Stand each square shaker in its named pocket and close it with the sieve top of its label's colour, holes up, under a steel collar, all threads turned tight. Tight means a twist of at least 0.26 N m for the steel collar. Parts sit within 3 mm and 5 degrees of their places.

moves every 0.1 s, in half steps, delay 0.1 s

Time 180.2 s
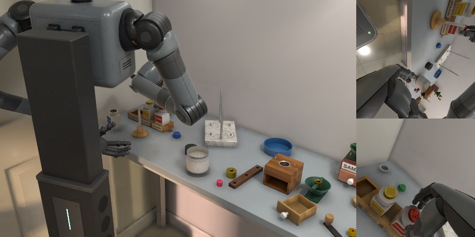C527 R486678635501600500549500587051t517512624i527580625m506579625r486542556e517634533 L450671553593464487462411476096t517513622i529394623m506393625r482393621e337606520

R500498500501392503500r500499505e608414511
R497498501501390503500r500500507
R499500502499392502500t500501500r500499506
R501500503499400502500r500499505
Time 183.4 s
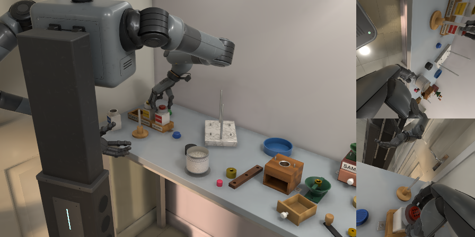C527 R486680635501600499401501484044t516515623i526576624m506575625r487541564e542598568 L450671553593465487462411476096t517513622i529394623m506393625r482393621e337606520

R501498498502602501500r500500497e531502421
R501498498502592501500r500500497e514524422
R500498500502580501500
R500496500503564499500r500501497
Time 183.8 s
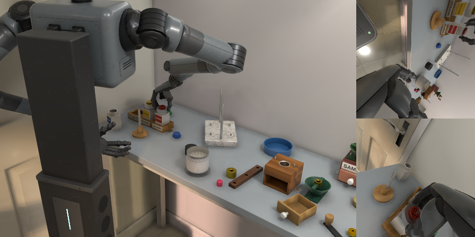C527 R486680635500600499417501555044t516515623i526576625m506574625r487541561e548599551 L450671553593465487462411476096t517513622i529394623m506393625r482393621e337606520

R498496499503544499500
hold
R499500502500506500500m500496499r500501498
hold
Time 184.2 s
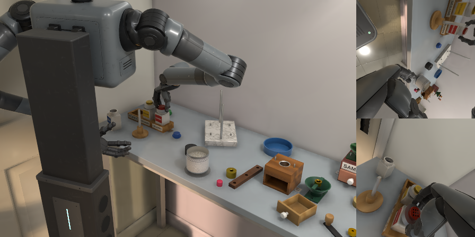C527 R486679635500600500439500579044t516515623i526576625m506574625r487541558e546606543 L450671552593465487462411476096t517513622i529394623m506393625r482393621e337606520

hold
R499498497501522498500
R499498497501548498500
R498498496500570500500
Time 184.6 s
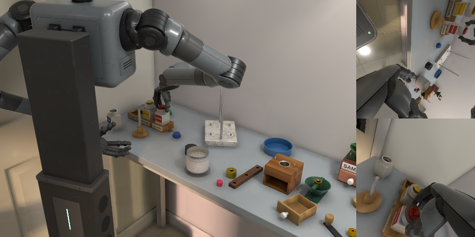C527 R486680635500600500445500583044t516515623i526576625m506574624r486542556e545608541 L450671553593465487462411476096t517513622i529394623m506393625r482393621e337606520

R499498497500586500500
R500498500499594497500
R500498500499592497500
R500498500501574498500
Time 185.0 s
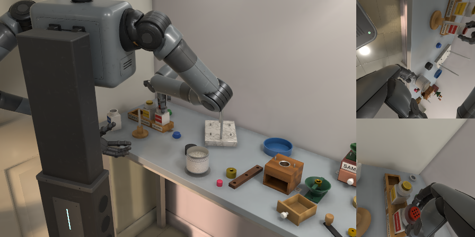C527 R486679635499600499500501600044t516515623i526576625m506574624r486542556e531625532 L450671552593465487462411476096t517513622i529394623m506393625r482393621e337606520

R500498500501552498500e450532505
R500498500501528498500
hold
hold
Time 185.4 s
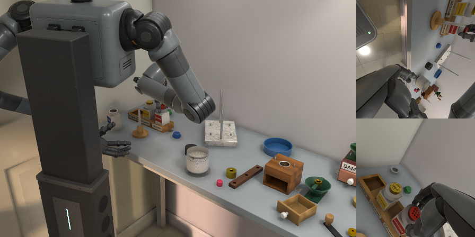C527 R486679635500600500539500592044t516515623i526576625m506574624r486542556e520633531 L450671553593465487462411476096t517513622i529394623m506393625r482393621e337606520

hold
R498498499498498499500t501506499i500496499m500497499
R498498499500496500500t500502500i500499500m500499500
R500498500500494500500t500499500i500501500m500501500
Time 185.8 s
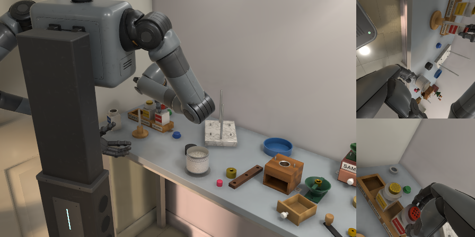C527 R486679635500600500539500592044t516515623i526576625m506574624r486542556e520633531 L450671553593465487462411476096t517513622i529394623m506393625r482393621e337606520

R500498500500490500500t500499500i500502500m500502500
R500496500500474500500t500498500i500502500m500502500
R500496500500454500500t500498500i500502500m500503500
R500498500499434502500t500496500i500504500m500504500
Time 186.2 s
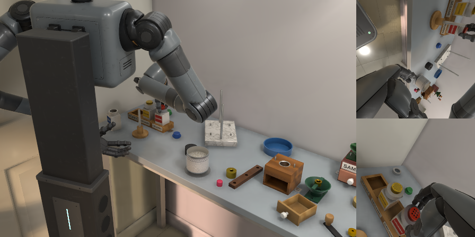C527 R486679635500600500529500596047t516513623i526578625m506576625r486542556e523631531 L450671552593465487462411476096t517513622i529394623m506393625r482393621e337606520

R500500500499420502500t500498500e581434516
R500502500499412502500r500500501
R500504500501416503500m500502500r500499505
R502502501501432503500t501501500m500502500
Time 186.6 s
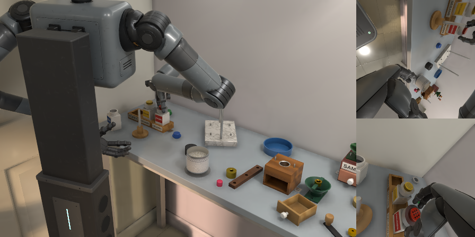C527 R486679635501600500482500598054t516510623i527581625m506580625r486542556e538618535 L450671552593465487462411476096t517513622i529394623m506393625r482393621e337606520

R502502501499454502500r500499505
R500502500500476500500r500499505
Rr500499505
hold
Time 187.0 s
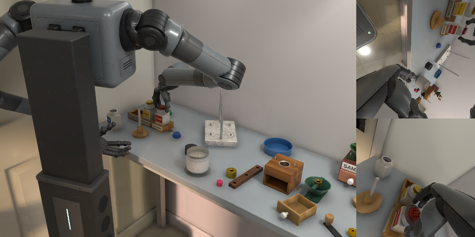C527 R486679635500600500441500581054t517511623i527582625m506582625r487541563e546607542 L450671553593465487462411476096t517513622i529394623m506393625r482393621e337606520

hold
R503502499499502502500t500503500i500497500m500497500r500500501
R502502501499504502500t500505500i500495500m500495500
R500502500500508500500t500505500m500495500
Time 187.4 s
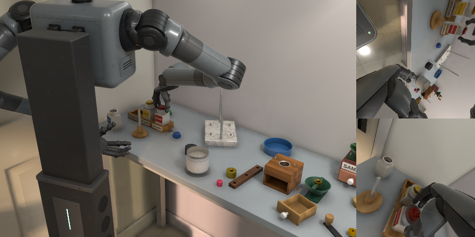C527 R486680635500600500441500581053t517512623i527581625m506581625r487540566e546607542 L450671552593465487462411476096t517513622i529394623m506393625r482393621e337606520

R500502500501512498500t500505500i500495500m500495500
R498500499500532500500t500499500i500499500m500495500
R498500499500554500500t500501500m500499500
R498500499498578499500t501506499i500498499m500499499r500500499
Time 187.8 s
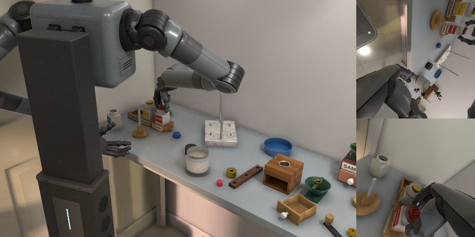C527 R486680635500600500452500588045t516515624i526577625m506576625r487540567e543611539 L450671553593465487462411476096t517513622i529394623m506393625r482393621e337606520

R500498500499598497500t501510499i500496499m500498499r500500497
R500496500501606498500t501508499e398584476
R497496501501604498500t501508499i500495499m500496499r500500497
R497496501501584498500i500495500r500500497
